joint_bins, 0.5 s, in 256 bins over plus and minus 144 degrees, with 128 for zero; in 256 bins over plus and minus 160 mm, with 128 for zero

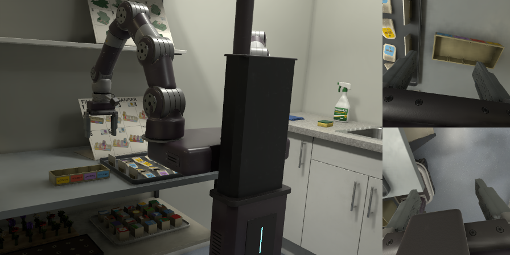R joints 41 24 27 104 0 25 -41, 330 -425 106, 0 0 -100, 0 -100 0, 94. L joints 8 19 17 107 0 37 -8, 421 242 181, 0 0 -100, 0 100 0, 94. Torso joints 719. Base. Camera -887 774 475, 79 -58 -18, -58 -81 5

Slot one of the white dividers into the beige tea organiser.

128 128 128 128 128 128 128 255 128 128 128 128 128 128 128 255 113 128 128 128
